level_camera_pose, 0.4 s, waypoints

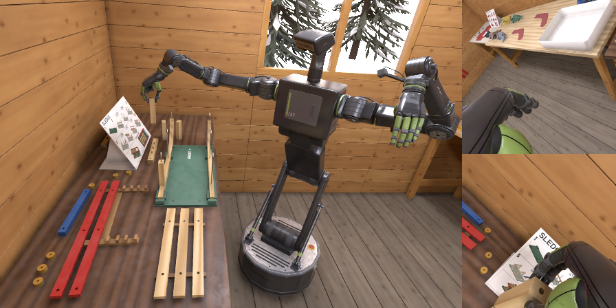R -349 455 1312, 0 100 1, -97 0 -24, 19, tips 15 29 124, 23 64 125, 6 64 125, -10 43 56, -22 41 51. L 548 343 813, 0 100 -1, 42 1 91, 96, tips 15 12 123, 21 -106 124, 4 -106 125, -13 -107 122, -28 -104 102. Base. Camera 831, 4 48 87, 100 -7 0
R413614578500600501403500476019t500500500i500500500m500500500r500500500l500500500 L637586453500600499542501591096t500500500i500500500m500500500r500500500l500500500 B500500500

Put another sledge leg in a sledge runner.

R426616585500600501401500489004t501513497i500495499m500493498r500499500
